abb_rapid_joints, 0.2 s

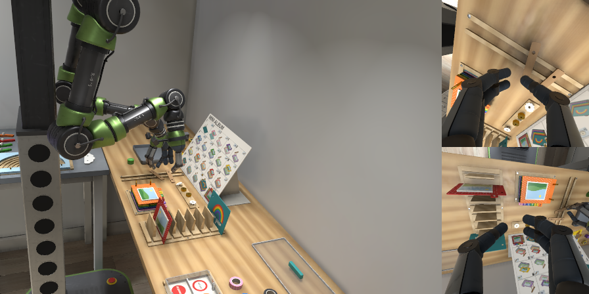R joints -16 -24 134 -28 -109 -91, 301 -174 1036, 1 25 -97, -15 96 24, 25, tips 0 -22 146, 12 20 147, -12 20 147. L joints -19 -21 104 -22 -62 -129, 337 148 872, -15 -10 -98, 90 41 -18, 16, tips 0 17 145, 12 -16 146, -12 -16 146. Torso joints 803. Base. Camera -90 -1306 1629, 42 82 -39, 91 -40 12
T_ROB_R: MoveAbsJ [-16.0,-24.3,134.4,-27.5,-108.8,-90.9], vmax, fine, tool0;
T_ROB_R: g_MoveTo 24.9;
T_ROB_R: Set_thumb [0.0,-21.6,145.6];
T_ROB_R: Set_index [11.5,20.4,146.7];
T_ROB_R: Set_middle [-11.5,20.5,146.6];
T_ROB_L: MoveAbsJ [-19.2,-20.5,104.0,-21.7,-61.9,-128.9], vmax, fine, tool0;
T_ROB_L: g_MoveTo 15.5;
T_ROB_L: Set_thumb [0.0,17.0,145.3];
T_ROB_L: Set_index [11.5,-15.7,146.1];
T_ROB_L: Set_middle [-11.5,-15.6,146.3];
Set_torso [802.7];
Set_base [0.0,0.0,0.0];

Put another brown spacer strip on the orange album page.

T_ROB_R: g_MoveTo 25.1;
T_ROB_R: Set_thumb [0.0,-21.6,145.5];
T_ROB_R: Set_index [11.5,20.5,146.7];
T_ROB_R: Set_middle [-11.5,20.8,146.6];
T_ROB_L: MoveAbsJ [-21.1,-22.6,102.9,-30.3,-53.1,-127.1], vmax, fine, tool0;
T_ROB_L: g_MoveTo 15.2;
T_ROB_L: Set_thumb [0.0,16.5,145.3];
T_ROB_L: Set_index [11.5,-15.8,146.1];
T_ROB_L: Set_middle [-11.5,-15.7,146.3];
